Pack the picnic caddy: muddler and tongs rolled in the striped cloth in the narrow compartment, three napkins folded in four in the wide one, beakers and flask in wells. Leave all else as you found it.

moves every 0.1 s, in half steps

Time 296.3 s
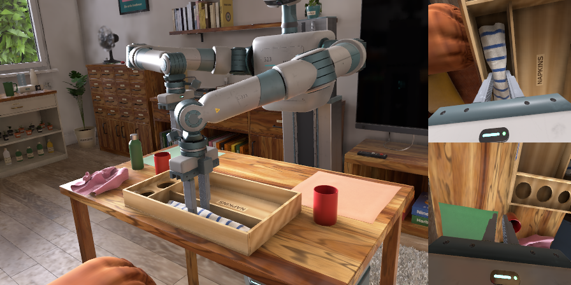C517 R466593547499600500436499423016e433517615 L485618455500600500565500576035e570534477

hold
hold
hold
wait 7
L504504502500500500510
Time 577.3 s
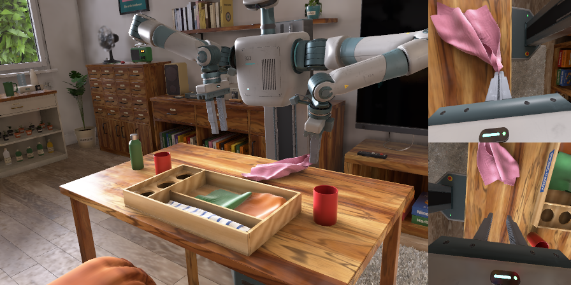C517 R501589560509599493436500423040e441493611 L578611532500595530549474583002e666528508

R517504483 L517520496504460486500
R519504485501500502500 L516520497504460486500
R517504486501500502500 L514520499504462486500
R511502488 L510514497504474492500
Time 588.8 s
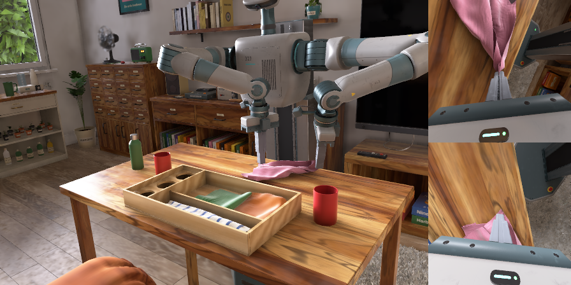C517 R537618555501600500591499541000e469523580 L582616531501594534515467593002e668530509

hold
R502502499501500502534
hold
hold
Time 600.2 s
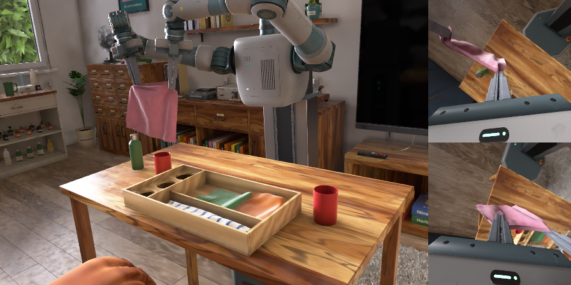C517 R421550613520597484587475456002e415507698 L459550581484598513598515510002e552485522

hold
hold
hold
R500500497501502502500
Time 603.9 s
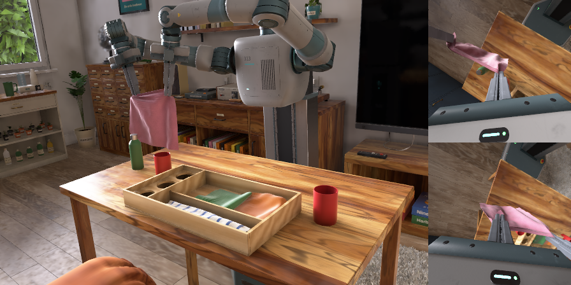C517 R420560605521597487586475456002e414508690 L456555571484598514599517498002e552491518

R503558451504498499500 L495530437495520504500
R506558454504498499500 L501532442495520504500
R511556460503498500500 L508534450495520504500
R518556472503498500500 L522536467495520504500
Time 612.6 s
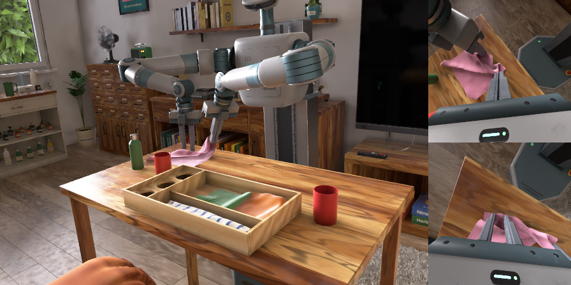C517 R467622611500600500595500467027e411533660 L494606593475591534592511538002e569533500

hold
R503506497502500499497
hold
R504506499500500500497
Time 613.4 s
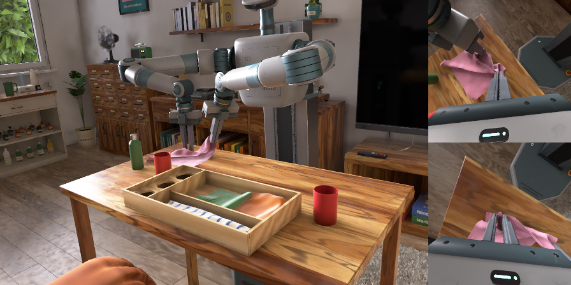C517 R467622611500600500595500467017e411533660 L494606593475591534592511538002e569533500

hold
R506506498502500499497
R505506496502500499500
R503506497502500499497
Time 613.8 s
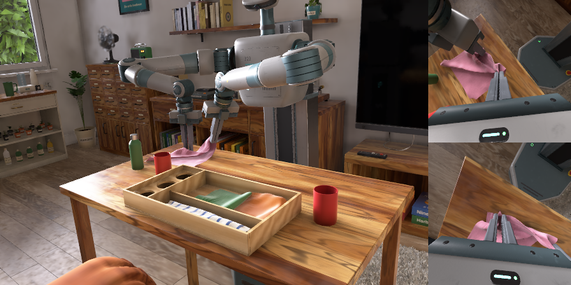C517 R467622611500600500595500467011e411533659 L494606593475591534592511538002e569533500

hold
R504506499500500500497
hold
hold
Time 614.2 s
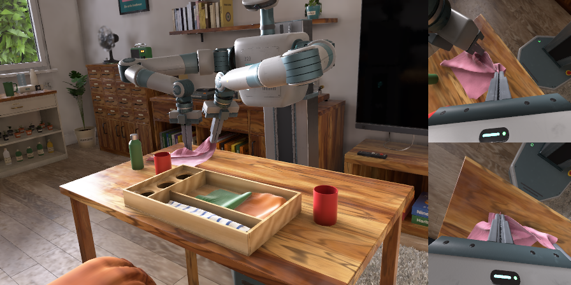C517 R467622611500600500595500467002e411533660 L494606593475591534592511538002e569533500

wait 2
R503504497 L500500497
R502498499 L500498497
R500484500500502497500 L498490494
R496468501499504493500 L496482493
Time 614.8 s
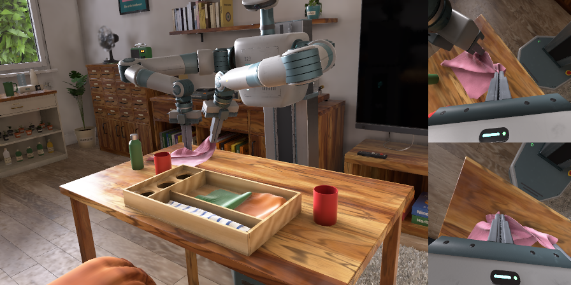C517 R466621611500600500594500467002e411533660 L493606593475591534592511538002e569533500

R491448502500504490500 L494472492499500498500e430460534
R488438502500506487500e494468634 L492466491e427452534
R486430501500506487500e496464633 L491462489497500497500e425448538
R484426500500506487500e498466633 L489460486497500497500e427450537
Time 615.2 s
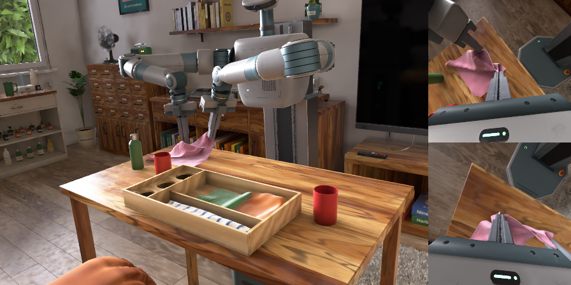C517 R464611612507600499593494464002e410527668 L492600592476591533592510538002e568527500

R483428496500506487500e501476624 L486458483496500498500e427456540
R480428491500506487500e502482622 L481454480496500498500
R476430483501506489500 L474450475496500498500
R472430479502508490500 L473450473496500498500
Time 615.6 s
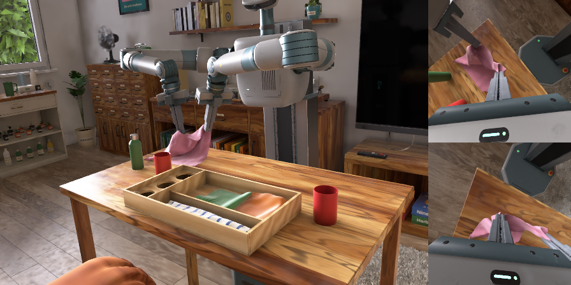C517 R460599611514599498591487461002e411520676 L489593590478593531592510538002e567521501

R470432476502508490500 L469448471494500499500
R470432476502508490500 L469448469494500499500
R470434476502508490500 L467448470494500499500
R470434476502508490500 L467446470494500499500
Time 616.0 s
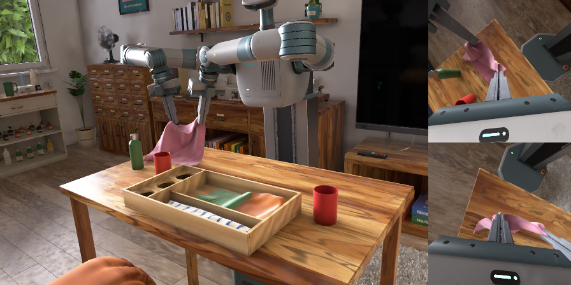C517 R454588608519598499589482457002e411516678 L483584585478594528592510537002e566516502

R468434474502506490500 L467448470494500499500
R468434474504506492500e503496560 L469446469494500499500
R469434471502506493500e504494551 L468448467494500499500
R469436469502508493500e503494544 L466448465494500499500
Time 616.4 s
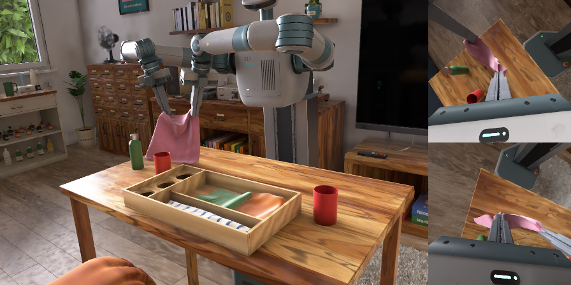C517 R449577604524597500586478453002e412512678 L477575580479595525592511537002e565510504

R465440464502508493500 L464450462494500499500
R463444461502508493500 L461454459494500499500
R460448458502506496500 L460458455494500499500e421464555
R460450455502506496500 L459458453494500502500
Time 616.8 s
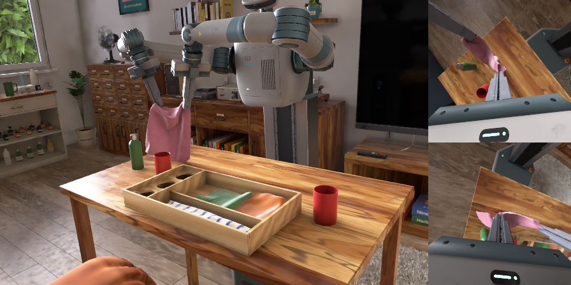C517 R442567598528596499583475449002e413509675 L470567574480595522593511536002e563506506

R460452455503506497500 L459456453494500502500
R462452454502506496500 L462458457494500502500
R466458458503506497500e499502511 L465462461
R471464464e498502517 L472470466496498501500
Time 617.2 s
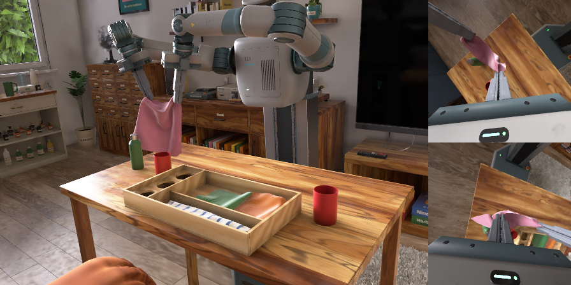C517 R435559591531595500580474446002e414506669 L463560567479596519593513535002e560503508

R480476475502504499500e498504525 L481480474
R490484485e494514534 L489488483
L495494491498500501500
R501496494 L499498496
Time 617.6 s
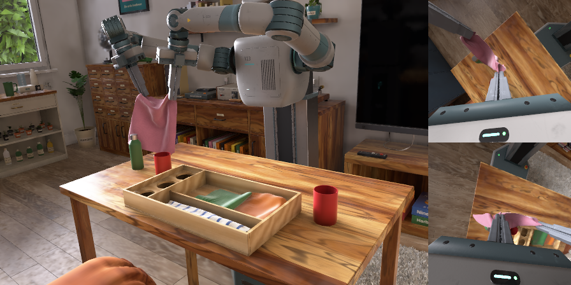C517 R432556588531595500579474445002e414504666 L460557564479596518592514536002e559501509

R502500496
hold
hold
hold
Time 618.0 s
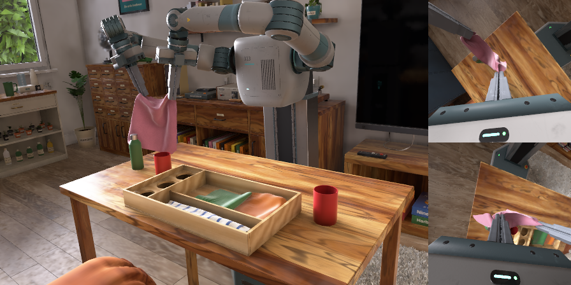C517 R432556588531595500579474445002e414504666 L460556564479596517592514536002e559501509

L504502499
hold
hold
hold
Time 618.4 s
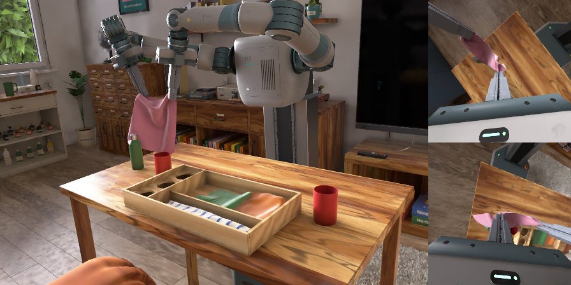C517 R432556588531595500579474445002e414504666 L460556564479596517592514536002e559501509

hold
hold
hold
hold
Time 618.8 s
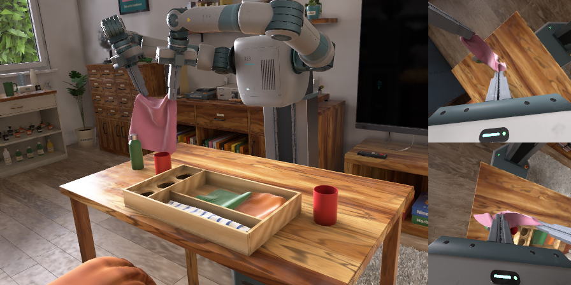C517 R432556588531595500579474445002e414504666 L460556564479596517592514536002e559501509

hold
hold
hold
hold
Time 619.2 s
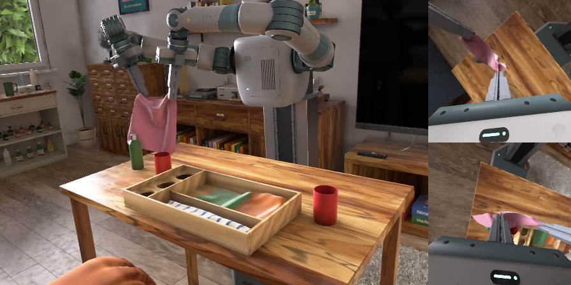C517 R432556588531595500579474445002e414504666 L460556564479596517592514536002e559501509

hold
hold
hold
hold
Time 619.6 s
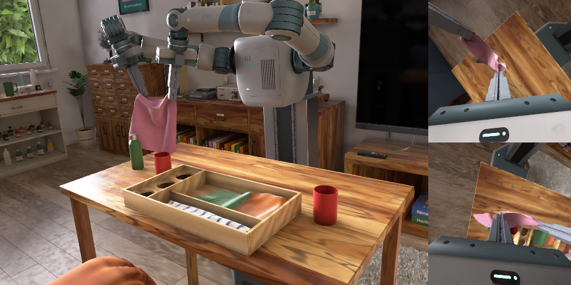C517 R432556588531595500579474445002e414504666 L460556564479596517592514536002e559501509

hold
hold
hold
hold
R503504497 L503502497
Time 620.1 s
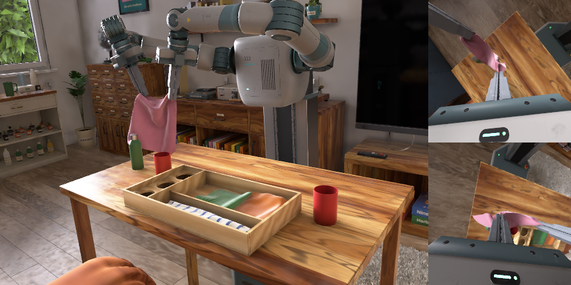C517 R432556588531595500579474445002e414504666 L460556564479596517592514536002e559501509

R503508497 L503506495
R505520496 L504512492
R505530496 L504518489
R507544496 L504526486
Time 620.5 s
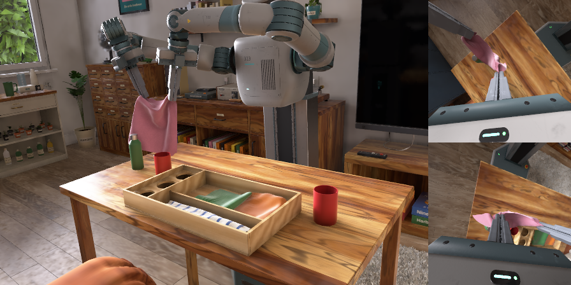C517 R432558588531595500579474445002e414505666 L460558563479596517592514536002e560502509

R507552496 L507532486
R511556501 L511536491502500499500
R517556504 L516536497
R523550512e488538564 L524538507503500497500e441508533
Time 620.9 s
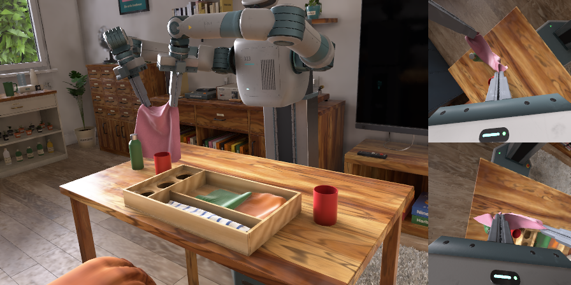C517 R433567588531595500579474445002e413509666 L461563562479596518592513536002e560505508

R528548518 L531540516e443506531
R533542525 L538542524503500497500e446506529
R536540525 L540542529503500497500e446506529
R536540528 L540542532506500498500
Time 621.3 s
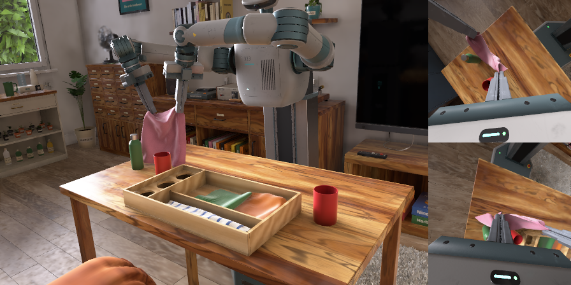C517 R438574592531595500579474445002e412512670 L466569566480596519593512536002e562508506

R537540529 L541542534506500498500
R537538532 L539542535506500498500
R537538532 L539542535
R535538533 L538542536506500498500
